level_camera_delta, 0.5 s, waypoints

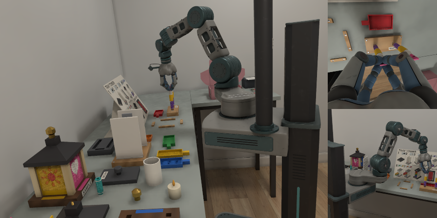R 8 262 1481, 4 97 23, 78 -18 60, 5, tips 0 -12 155, 12 0 156, 0 12 156, -12 0 156. Base. Camera 431, -3 25 97, 99 11 0

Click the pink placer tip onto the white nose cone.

R500495499499501499495t500519488i468500477m500469477r531500477 B500500500
